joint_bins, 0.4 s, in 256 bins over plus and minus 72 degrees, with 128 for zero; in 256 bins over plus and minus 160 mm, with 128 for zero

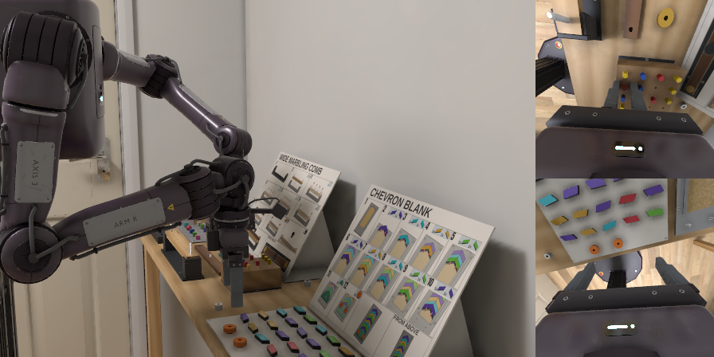R joints -12 1 -19 117 -9 -106 27, 360 -105 124, 0 0 -100, 0 -100 0, 110. L joints 75 58 -112 101 -58 -14 50, 401 284 65, 0 0 -100, 99 16 0, 19. Torso joints 851. Base. Camera 229 -1284 531, 16 97 -17, 99 -17 -1

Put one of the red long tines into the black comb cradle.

128 128 128 128 128 128 128 255 128 128 128 128 128 128 128 1 128 128 128 128
